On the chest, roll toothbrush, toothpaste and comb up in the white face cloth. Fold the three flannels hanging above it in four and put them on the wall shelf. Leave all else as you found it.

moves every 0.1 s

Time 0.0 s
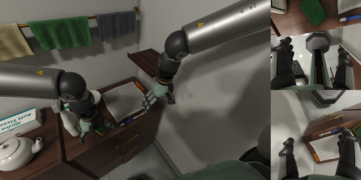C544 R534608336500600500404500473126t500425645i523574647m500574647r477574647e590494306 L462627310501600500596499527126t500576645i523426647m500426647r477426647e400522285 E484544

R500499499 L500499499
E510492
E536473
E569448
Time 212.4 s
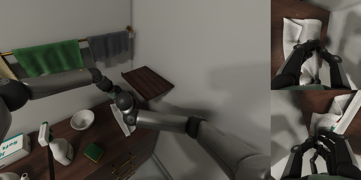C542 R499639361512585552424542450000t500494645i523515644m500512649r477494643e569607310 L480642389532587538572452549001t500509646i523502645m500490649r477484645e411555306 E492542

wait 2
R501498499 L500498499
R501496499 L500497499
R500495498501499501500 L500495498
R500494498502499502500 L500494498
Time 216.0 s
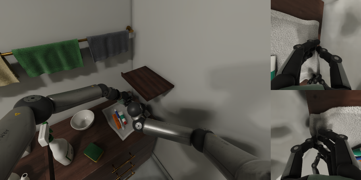C542 R516660373523578558431555454000t500494644i523515644m500512649r477494643e575618299 L494661399546575548563435542001t500509646i523502645m500490648r477484645e422574307 E492542

R503521501497501499500 L501518500499500501500
R498514497497501501500 L496512497499500503500
R497507496 L497505497499500502500
hold
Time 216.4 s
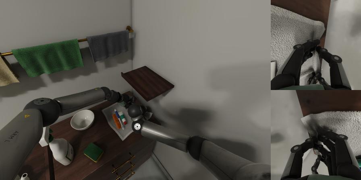C542 R517667373524580555430553453000t500494644i523515644m500512649r477494643e572623294 L494667399544577547564437543001t500509646i523502645m500490648r477484645e425577307 E492542

hold
hold
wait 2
R499498499
R498498499
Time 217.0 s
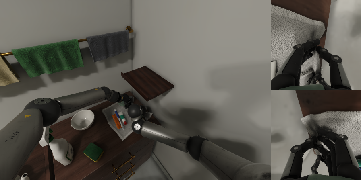C542 R516667373523580555430553453000t500494644i523515644m500512649r477494643e572622294 L494667399544577546564437543001t500509646i523502645m500490648r477484645e425577308 E492542

hold
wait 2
Rt500511494i500501500m500487494r500503500 Lt500493496i500498500m500508497r500499500
Rt500497498i500506501m500498497r500515503 Lt500504498i500487502m500497498r500495501
Rt500482500i500511502m500511498r500526503 Lt500516499i500477502m500486498r500490501
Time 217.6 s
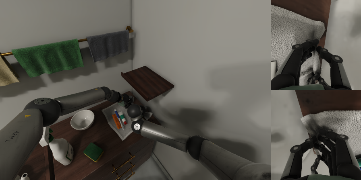C542 R516667373523580555430553453002t500493644i523518645m500513648r477501645e572622295 L494667399544577546564437543004t500511645i523496646m500489647r477481646e425577307 E492542

Rt500476501i500512502m500515498r500529503 Lt500519500i500474501m500484499r500489501
Rt500478501m500515499r500521501 Lt500517500i500480500m500485499
Rt500487501m500508500r500513501 Lt500510500m500491500
Rt500495500i500504501r500506500 Li500495500
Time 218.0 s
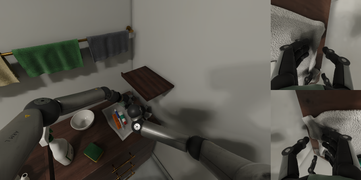C542 R516667373523580555430553453039t500471645i523526646m500528647r477526647e572622295 L494667399544577546564437543038t500529645i523473646m500473646r477472647e425577308 E492542

Ri500504501 Lt500502500
Ri500505501
Ri500505501
Ri500505501
Ri500505501
R500495499i500506501 L500495498500500501500
R499488498 L499488498499500502500
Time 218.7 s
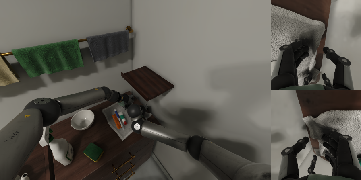C542 R516666373524580555430553453039t500471645i523528647m500528647r477528647e572622295 L494666399544577546565437543040t500530645i523472646m500472647r477472647e425576308 E492542

R494483494499500501500 L494482496497500505500
R487482488497501502500i500499500 L486481492494500508500
R480485482495502504500i500497500 L479484487493500510500
R476490477493502505500 L473488484493500510500
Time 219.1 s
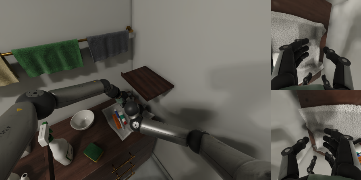C542 R511659368521583551427549452039t500471645i523530647m500528647r477528647e571618300 L488659396535585540571448548040t500530645i523472646m500472647r477472647e423568309 E492542

R476494475492502506500i500498499e483501502 L470493483492501509500
R475496474491501506500 L469496483491501510500
R476499474490501507500 L471499483491501511500
R477501473489502508500 L470501484491500512500
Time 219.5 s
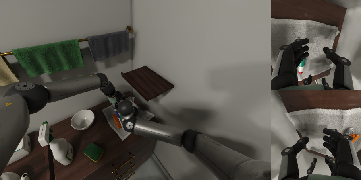C542 R500658357514591539422535448039t500471645i523528646m500528647r477528647e565619300 L475658389522593529578465552040t500530645i523472646m500472647r477472647e421561309 E492542

R479503473488502509500 L470502484490500512500
R479504474488501509500 L470503484489500512500
R479507474488501509500 L471507484489500511500
R480509476488501508500e477516474 L474510486490501509500
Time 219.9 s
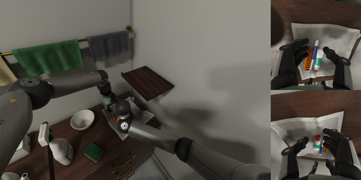C542 R491660347503597524418517445039t500471645i523528646m500528647r477528647e557625293 L463660382508598516582485555040t500530645i523472646m500472647r477472647e426558311 E492542

R483511479489500507500e477516472 L478512488491501507500
R487510484492500505500e482511478 L485511490494500505500
R493507490495500503500 L492508493496500503500
L497504497
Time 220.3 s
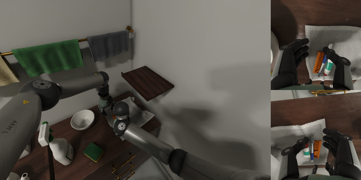C542 R484665339494599509417500444039t500471645i523528646m500528647r477528647e550630283 L454665378498600504583499556040t500530645i523472646m500472647r477472647e431561312 E492542

R500500499
hold
hold
L500498498
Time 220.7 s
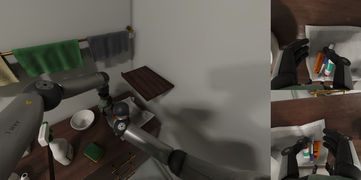C542 R483665339494599508417500444039t500471645i523528646m500528647r477528647e550630283 L454666378498600503583500556040t500530645i523472646m500472647r477472647e432561312 E492542

hold
R501499500
hold
R501499499
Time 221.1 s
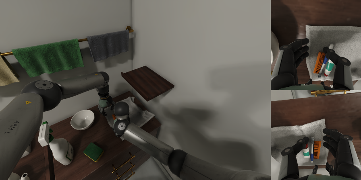C542 R484665339494599508417500444039t500471645i523528646m500528647r477528647e550630283 L454665378498600503583500556040t500530645i523472646m500472647r477472647e432561312 E492542

hold
hold
R501501499 L500502498
R501504498 L500505498
R501507498 L500507498
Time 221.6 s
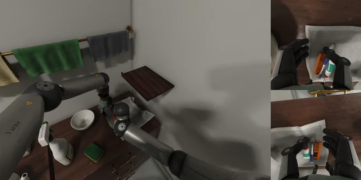C542 R484666339494599509417500444039t500471645i523528646m500528647r477528647e550630282 L454667377498600503583500555040t500530645i523472646m500472647r477472647e432562312 E492542

R502508497499500500500 L500508498500500501500
R502509497 L500509498
R502509498 L500509498
R501507498499500500500 L499507498
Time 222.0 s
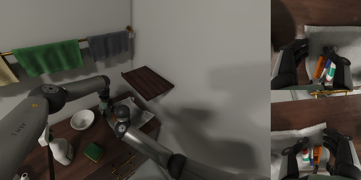C542 R484670338494600507417499444039t500471645i523528646m500528647r477528647e549631280 L454671377497600503583501555040t500530645i523472646m500472647r477472647e434565311 E492542

R501505498 L500505498
hold
Ri500500501
R501502499
Ri500501501
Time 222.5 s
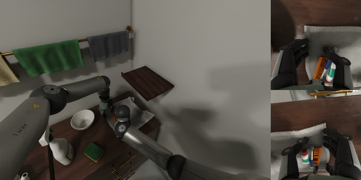C542 R484671338493600506417498444039t500471645i523527646m500528647r477528647e548632279 L454672378497600503583501555040t500530645i523472646m500472647r477472646e434566312 E492542

Rt500502500i500500501m500498500r500498500 Lt500498500i500501500m500502500r500501500
Rt500505500i500496501m500495500r500495500 Lt500495500i500505500m500505500r500504500
Rm500495500
R501502499t500505500i500496500m500495500r500495500 Lt500495500i500505500m500505500r500504500
Rt500505500i500495500m500495500r500495500 Lt500495500i500505500m500505500r500504500
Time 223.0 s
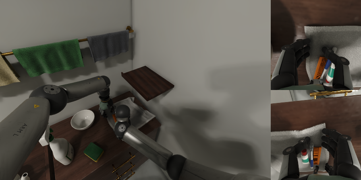C542 R484671338493600506417498444030t500475645i523525646m500523647r477522647e548632279 L454672378497600503583501555031t500526645i523477646m500477647r477475646e435566312 E492542

Rt500505500i500495500m500495500r500495500 Lt500495500i500505500m500505500r500504500
Rt500505500m500494500r500495500 Lt500495500i500505500m500505500
Rt500505500i500496500m500494500r500495500 Lt500495500i500505500m500505500r500504501
Rt500505500i500496501m500494500r500495500 Lt500495500i500505500m500505500
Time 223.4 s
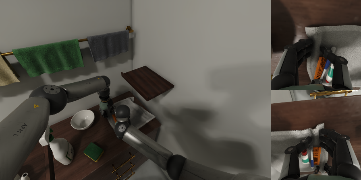C542 R484671338493600506417498444019t500480645i523521646m500517647r477517647e548632279 L454672378497600503583500555021t500521645i523483647m500482647r477479646e434566312 E492542

Rt500505500i500496501m500494500r500495500 Lt500495500i500505500m500505500r500504501
Rt500505500i500496500m500494499r500495500 Lt500495500i500505500m500505500r500505500
Rt500505500i500495500m500493499r500495500 Lt500495500i500505500m500505500r500505500
Rt500505500i500495500m500494499r500495500 Lt500495500i500505500m500505500r500505500
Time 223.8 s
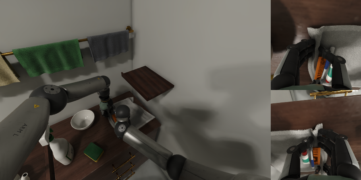C542 R484671338493600506417498444009t500485645i523516646m500512647r477511647e548632279 L454672378497600503583501555011t500517645i523489647m500488647r477484646e435566312 E492542

Rt500505500m500494500r500495500 Lt500495500i500505500m500505500r500504500
Rt500506500i500496501m500495500r500495500 Lt500495500i500505500m500505500r500504500
Rt500506500m500494500r500495500 Lt500494500i500505500m500505500r500504501
Rt500506499i500496500m500493499r500495500 Lt500494500i500505500m500506500r500504501
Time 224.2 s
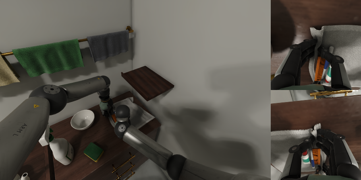C542 R484671338494600506417498444004t500488646i523513646m500509648r477506647e548632279 L454672378497600503583500555005t500514646i523493647m500491647r477488646e434566312 E492542

Rt500502499i500495500m500497499r500494500 Lt500499499i500506500m500507499r500504500
Ri500495500 Li500505500m500502499r500505500
Ri500496500 Lr500505500
Ri500496500 Lr500505500
